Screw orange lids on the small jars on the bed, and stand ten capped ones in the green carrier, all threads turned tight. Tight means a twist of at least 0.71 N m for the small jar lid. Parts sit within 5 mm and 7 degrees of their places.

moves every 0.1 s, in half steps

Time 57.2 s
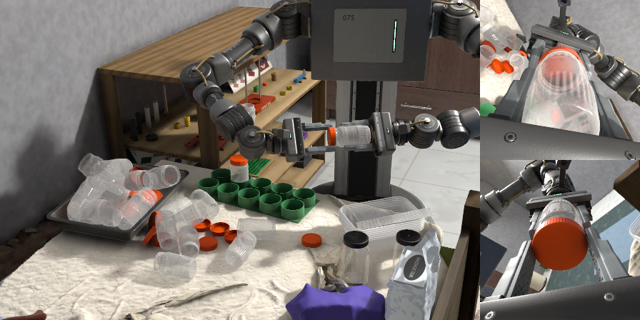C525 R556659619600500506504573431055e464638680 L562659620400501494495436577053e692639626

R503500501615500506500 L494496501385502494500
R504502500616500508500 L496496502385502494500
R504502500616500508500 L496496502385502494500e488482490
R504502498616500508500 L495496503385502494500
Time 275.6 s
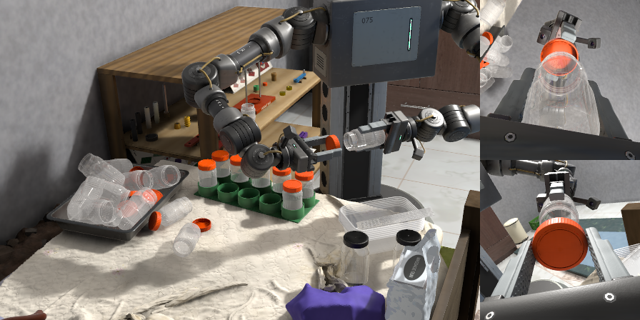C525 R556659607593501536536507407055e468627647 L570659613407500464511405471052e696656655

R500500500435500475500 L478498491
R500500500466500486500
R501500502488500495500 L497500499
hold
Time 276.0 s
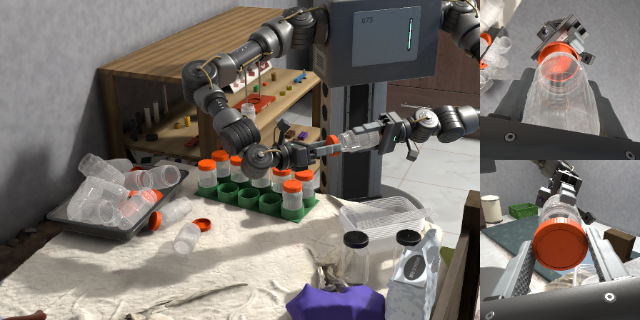C525 R555659607593500536535475410055e468626647 L567658612407500464511405471052e693656654

hold
R505500502
R511500503
R517498507
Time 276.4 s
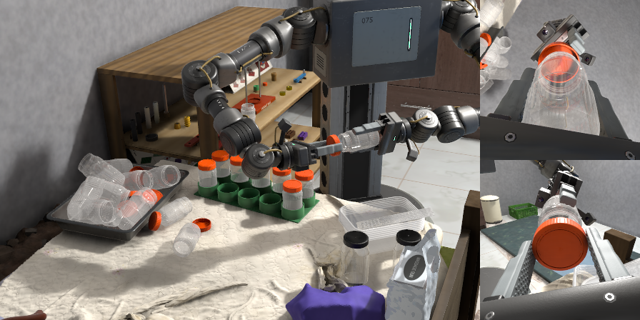C525 R556659608593500536535475410055e468626647 L567659612407500464511405471052e693656654

R522498509
R525498510
R522498509
R516500505
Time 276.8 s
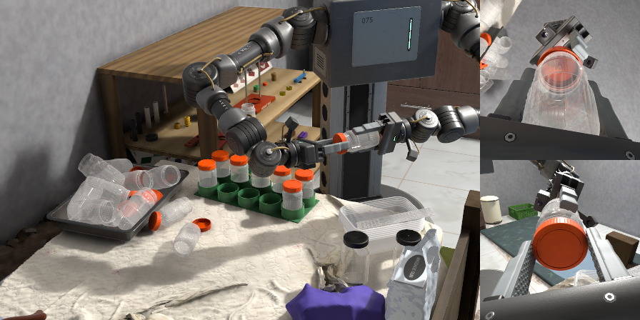C525 R561659609593500536535475410055e468627647 L567659612407500464511405471052e693656654

R509500504503500501500 L500500500495500498500
R506500504525500510500 L498498501475500490500
R506500504553498520500 L497498499447500480500
R505500502578498530500 L497498499421500468500e499470480
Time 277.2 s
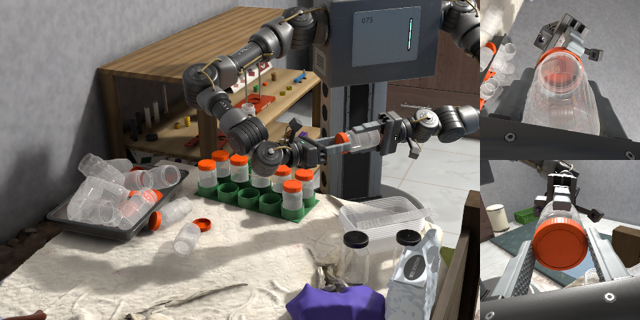C525 R562659610593500536536494407055e469628647 L567659612407500464504401489052e693655654

R505500502596500539500 L496498497402500462500e497462477
R504500503607500542500 L495498498394500460500
R504500503609500541500 L496498500391500459500e493462477
R504502503609500541500 L497500499393500458500
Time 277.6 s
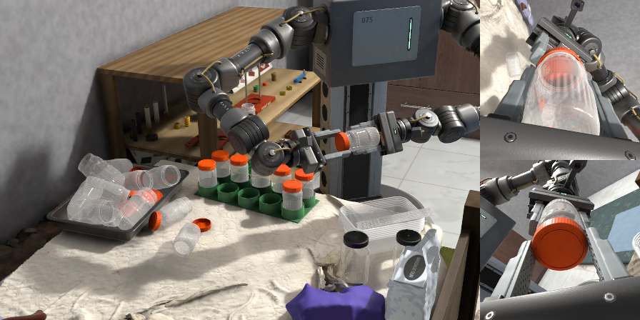C525 R562659610593500536528565429055e470631647 L567659612407500464478420556053e693648649

R505500502609500541500 L496498497391500459500e490458476
R504500503607500542500 L496498497391500459500
R504500503609500541500 L497498499391498459500e485460479
R504502503609500543500 L497498499391498459500
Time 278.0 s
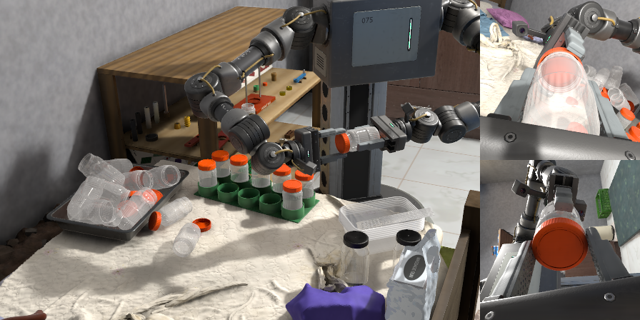C525 R562659610593500537501600496055e471635647 L567659612407500464464490593052e692640645

R504500500609502543500 L496498497391500459500
R504500500607502542500 L496498497391500459500e482464482
R503500501609502541500 L496498500391498459500
R503500501609500543500 L495498498389498458500e477458482
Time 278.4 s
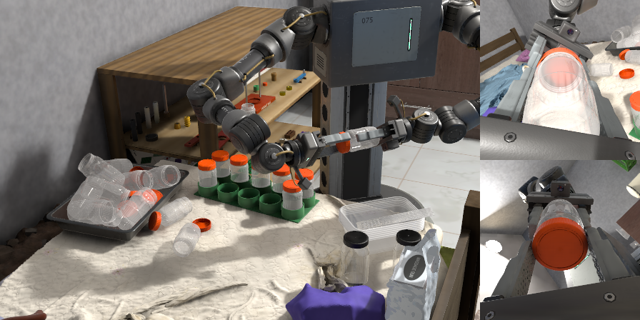C525 R562658610593500536474571566055e473639647 L567659612407500464473566570053e689632642

R504502498609502541500 L496498497391500457500
R504502500609502541500 L497498499391500459500
R503502501609500541500 L496500500391500459500e488488495
R503500501609500541500 L496498500391500459500e496502500
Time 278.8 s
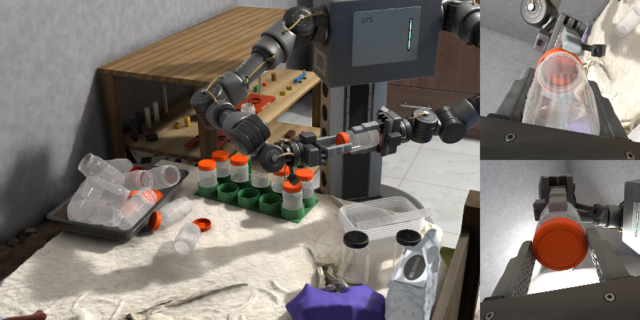C525 R562659610593500536464496593055e476644647 L567659612407500464500600502053e686627639

R504500500609500543500e505506502 L498498501391500459500
R504500500609500543500e498500501 L498500501391500459500e496500502
R503500501607500542500e498500501 L496498500391500459500e502510504
R503500501607500542500e501504502 L496500502391500459500e500506504
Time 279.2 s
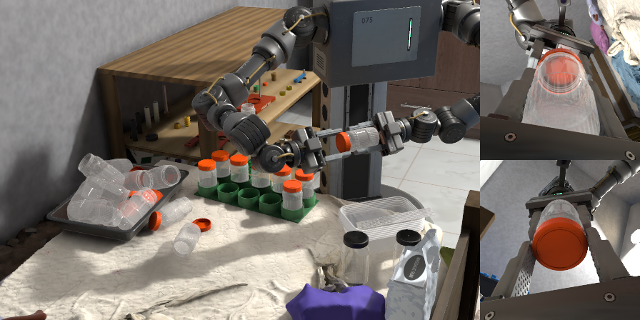C525 R563659610593500536477423560055e476645647 L567659612407500463527568432052e686627640

R503500501603500539500e501502502 L498500501396500459500e498500501
R503500501589500533500 L496500502410500465500
R503500501570500527500e503504501 L496500502432502472500e497496499
R503500501551500521500 L498500501450502481500e503502501
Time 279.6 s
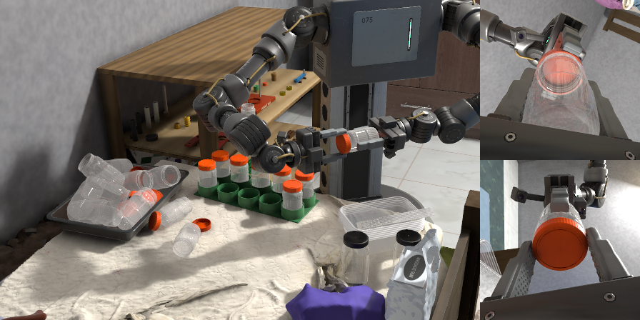C525 R563659610593500536499400502055e477645647 L567659612407500463537508407052e685627640

R503500501537500515500e496496502 L498498501463502485500
R503500501522500509500 L498498501478500491500
L496498500486500494490
L496502502491500496490
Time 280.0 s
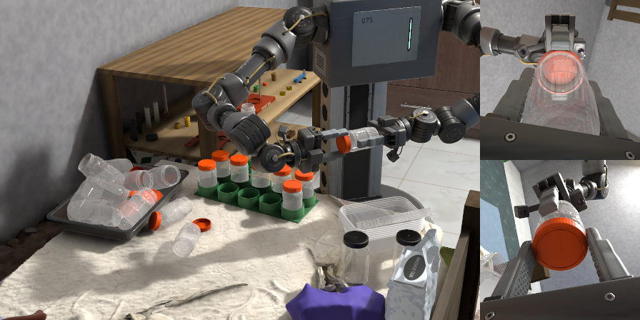C525 R563659610593500536505401487055e476645647 L567658612407500463537492407054e686627640

L497500499494502496490
L498500501
hold
L496500502495500498500
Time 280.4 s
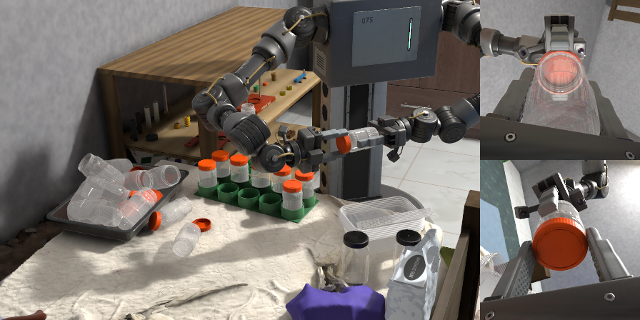C525 R563659610593500536505401486055e476645647 L567658612407500464536491407054e686627639

hold
hold
R501500502508500503500 L498500501492500497500
R501500502511500503500 L498500501489500497500
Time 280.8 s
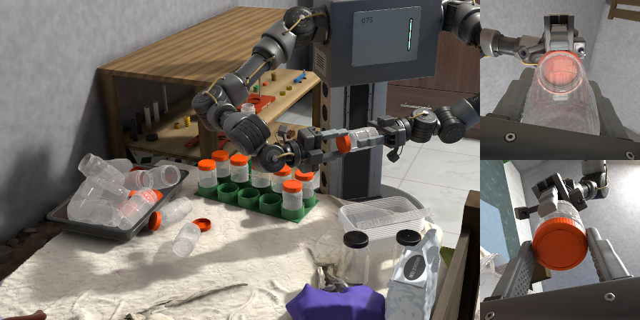C525 R563659610593500536506401485055e476645647 L567658612407500463536490407054e686627640

R502500499512500505500 L498502501488500495500
R502500499511500503500 L497500499488500495500
R502500499508500503500
L498500501
